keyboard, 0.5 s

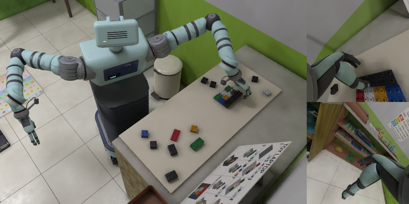R -576 1068 603, 0 100 0, 41 0 -91, 81, tips 13 -10 103, 18 89 104, 3 90 105. L 442 1002 799, 0 100 0, -93 0 36, 52, tips 13 -5 104, 20 -70 105, 5 -70 105. Base. Camera 1892, 0 80 60, 100 0 0

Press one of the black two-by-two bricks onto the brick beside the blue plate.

L> a35 f3 w20 q20 x6 thumb 0 -2 0 index 0 -2 0 middle 0 -2 0
